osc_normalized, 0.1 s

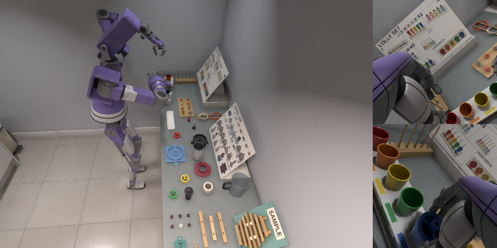R 335 196 968, 1 2 -100, 87 49 1, 45, tips 15 16 124, 24 76 125, 6 76 125, -10 42 56. L 292 390 1193, 0 0 -100, -98 17 0, 26, tips 15 -26 124, 23 -68 125, 6 -67 125, -10 -40 66. Base. Camera 320 -1226 2070, 9 69 -72, 99 -9 4

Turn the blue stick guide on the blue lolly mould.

[-0.003, 0.000, -0.010, 0.000, 0.000, 0.000, 0.37, 0.000, 0.000, 0.000, 0.000, 0.000, 0.000, 0.000, 0.000, 0.000, 0.000, 0.000, 0.000, 0.000, 0.000, 0.000, 0.000, 0.000, 0.000, 0.45, 0.000, 0.000, 0.000, 0.000, 0.000, 0.000, 0.000, 0.000, 0.000, 0.000, 0.000, 0.000, 0.000, 0.000, 0.000]
